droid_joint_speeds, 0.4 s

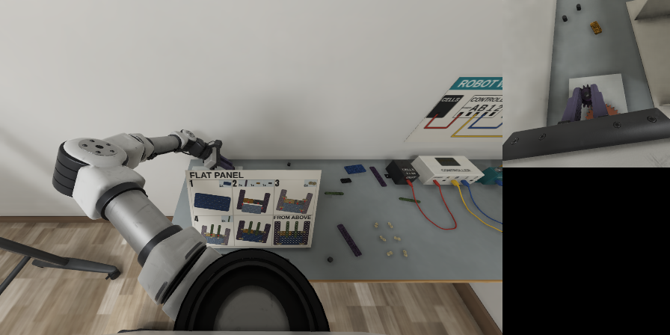R joints -58 104 129 83 14 52 103, 775 101 81, 9 -67 -74, -99 -13 0, 17. Torso joints 677. Base. Camera 248 0 685, 65 0 -76, 0 -100 0

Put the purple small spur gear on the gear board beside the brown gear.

[0.01, -0.08, 0.00, -0.04, 0.05, -0.02, 0.00, 1.00, 0.000, 0.000, 0.000, 0.000]
